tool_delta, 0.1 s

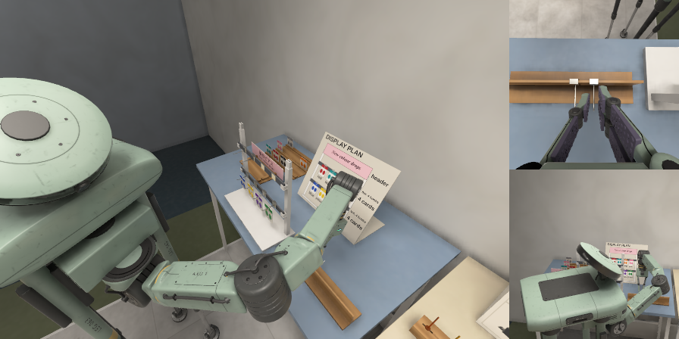R 151 669 445, -33 93 -19, -50 0 87, 14. Base. Camera 747, -4 60 80, 100 7 0

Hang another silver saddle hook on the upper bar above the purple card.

R499500501500500500500
